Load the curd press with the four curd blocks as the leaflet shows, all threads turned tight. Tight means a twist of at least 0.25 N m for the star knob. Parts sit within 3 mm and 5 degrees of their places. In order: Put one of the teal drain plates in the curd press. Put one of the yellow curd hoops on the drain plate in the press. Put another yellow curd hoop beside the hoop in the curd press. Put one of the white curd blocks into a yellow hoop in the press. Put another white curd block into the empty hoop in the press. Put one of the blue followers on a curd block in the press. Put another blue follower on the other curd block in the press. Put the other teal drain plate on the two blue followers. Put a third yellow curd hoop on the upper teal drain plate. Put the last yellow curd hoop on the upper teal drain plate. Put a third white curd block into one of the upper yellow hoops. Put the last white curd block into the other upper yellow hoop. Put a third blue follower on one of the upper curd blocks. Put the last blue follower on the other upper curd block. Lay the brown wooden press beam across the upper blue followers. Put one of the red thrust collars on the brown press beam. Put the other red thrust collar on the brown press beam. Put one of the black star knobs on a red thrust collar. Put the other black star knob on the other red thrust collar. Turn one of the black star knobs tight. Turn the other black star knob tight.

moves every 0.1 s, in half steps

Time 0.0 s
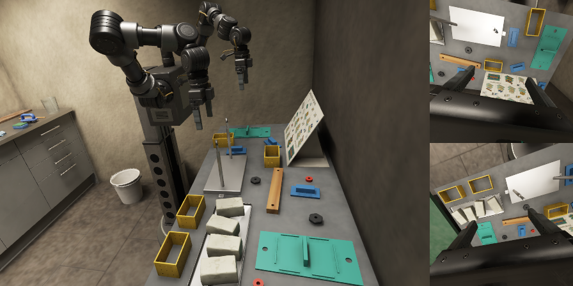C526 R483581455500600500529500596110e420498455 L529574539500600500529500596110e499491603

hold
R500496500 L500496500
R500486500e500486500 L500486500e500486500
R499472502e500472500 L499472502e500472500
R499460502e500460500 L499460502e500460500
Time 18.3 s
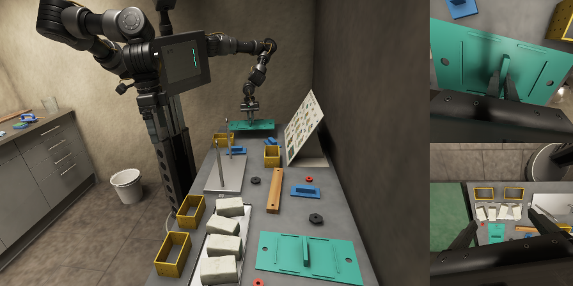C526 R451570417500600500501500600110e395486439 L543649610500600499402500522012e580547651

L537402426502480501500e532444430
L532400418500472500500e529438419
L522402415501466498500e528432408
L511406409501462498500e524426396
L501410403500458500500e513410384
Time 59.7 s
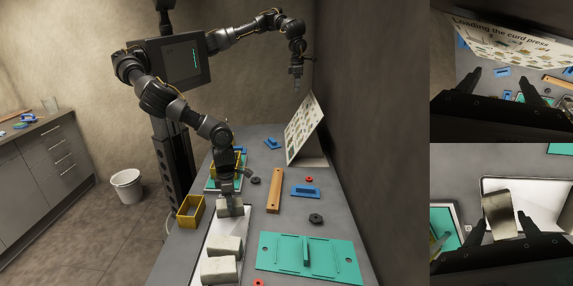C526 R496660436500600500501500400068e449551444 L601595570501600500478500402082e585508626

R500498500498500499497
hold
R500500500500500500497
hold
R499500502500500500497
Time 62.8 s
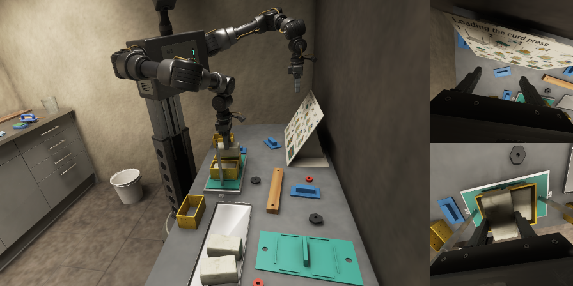C526 R500634509501600499479499402055e473539461 L601595570501600500478500402082e585508626

R485500550e524502529
R491500528502502501500e515504520
R496500513
hold
hold
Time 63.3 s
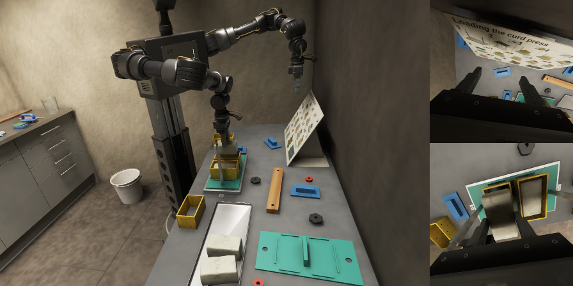C526 R499635515500600500477500403055e477539465 L601595570501600500478500402082e585508626

hold
hold
hold
hold
R501502498
R501510498
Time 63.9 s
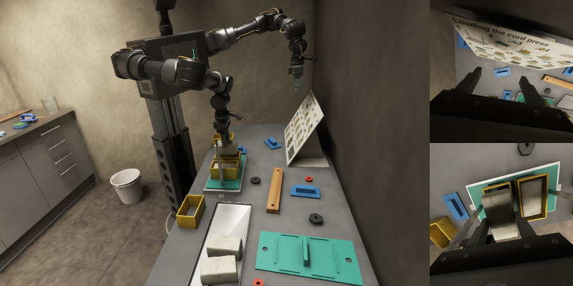C526 R499635515500600500478500403055e477539465 L601595570501600500478500402082e585508626

R503522499
R503534499
R502542501
R500546500
R498538499
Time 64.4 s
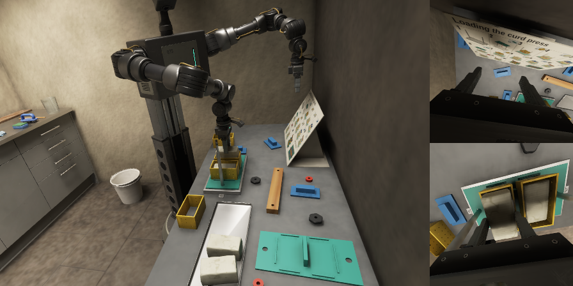C526 R500644515500600500478500403055e476547466 L601595570501600500478500402082e585508626

R498526499
R499514502
R499508502
hold
hold
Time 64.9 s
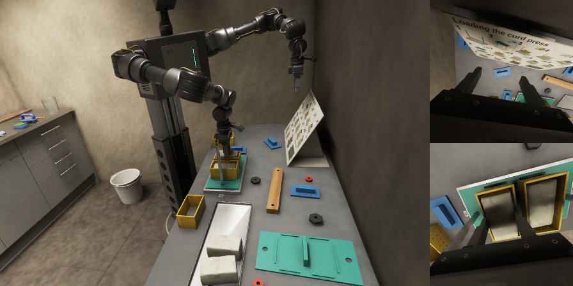C526 R500649515500600500478500403055e476550467 L601595570501600500478500402082e585508626

hold
R500500500499500502504 L498500499500500500468
hold
R500498500
hold
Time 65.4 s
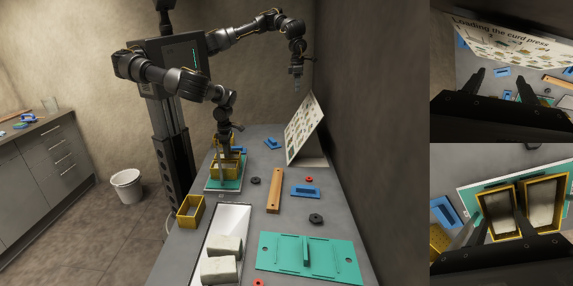C526 R500649515500600500478500403059e476550467 L601595570501600500478500402061e585508626

hold
R498500499 L500498500
R498498499 L501498503
R498492499 L503500509
R496482494 L507502523
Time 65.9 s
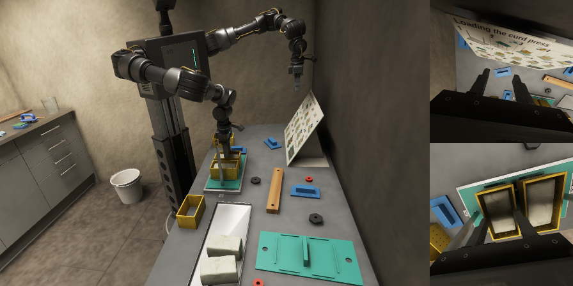C526 R499648515500600500478500403059e476550467 L602595572501600500478500402050e585508627

R489468484 L512504540
R477452467 L516514560
R465440448 L516526579
R452430429 L517542594
R443424418e429426423 L519554601e484534579
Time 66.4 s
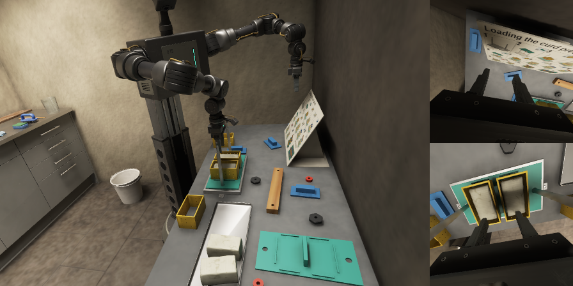C526 R491633502500600500478500403059e468539456 L606602591500600500478500402050e583513642

R439422410500500500500e415422425 L524562605e482536574
R439422404e400424427 L528566604e481534563
R441428400e389434434 L535574598500498500500e484546549
R440434396e380438441 L539580587e485556537
R442440390 L539592574e494556519
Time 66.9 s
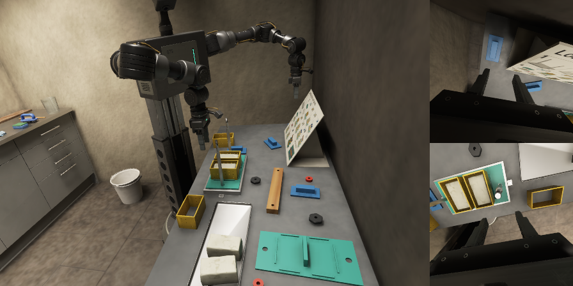C526 R476614476500600500478500403059e441520438 L614621616500600500479500402050e579525657

R443448386 L537604554e504552495
R443458380 L531610534e513554475
R447468375 L523608512501500498500
R449474375 L516594497
R447476375 L509576491
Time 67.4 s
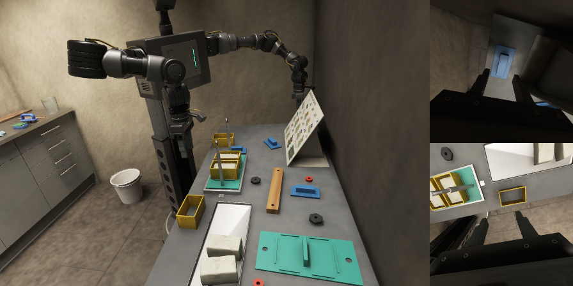C526 R462605445500600500478500403059e410513430 L621648622500600500479500402050e581538650

R449470380 L506552489
R453464387e439480505 L502530494
R461464407e463466509 L501514496
R470468425e480468508
R482476446
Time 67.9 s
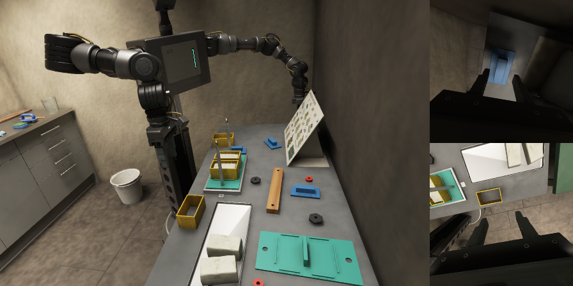C526 R452596420500600500478500403059e396508431 L621654621500600500479500402050e582542646

R490488467
R496494482
hold
hold
hold
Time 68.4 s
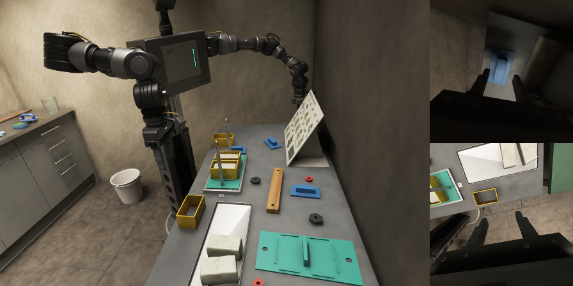C526 R451595416500600500478500403059e395507432 L621654621500600500479500402050e582542646

hold
L496506501
L491516503500502500500
L487534506
L487550506500504500500
